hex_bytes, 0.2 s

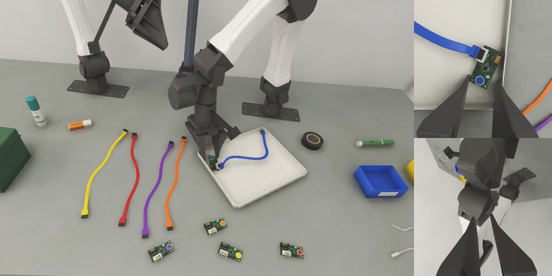R -77 288 572, 84 54 -7, -31 59 74, 21. L 59 552 480, 7 97 -24, -93 -3 -36, 36. Camera 570, 6 71 70, 100 -9 0

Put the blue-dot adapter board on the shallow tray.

800800800800800800B8E7FB7D37EF8267F380B859
